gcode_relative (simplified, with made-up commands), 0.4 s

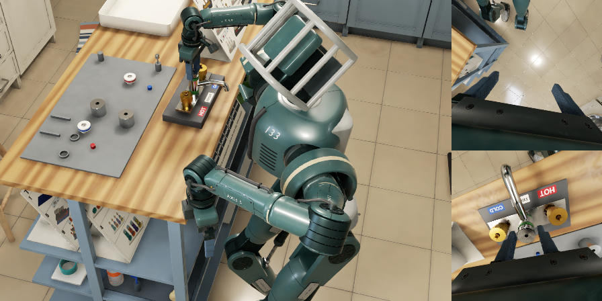R 204 -521 129, 1 0 -100, 59 80 0, 44. L 343 237 256, 0 0 -100, 0 100 0, 110. Base. Camera 529 1164 1485, -18 -68 -71, -97 25 0

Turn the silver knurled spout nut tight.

T1 G91 G1 X0.0 Y0.0 Z0.0 A-0.2 B0.3 C15.6 S27.7
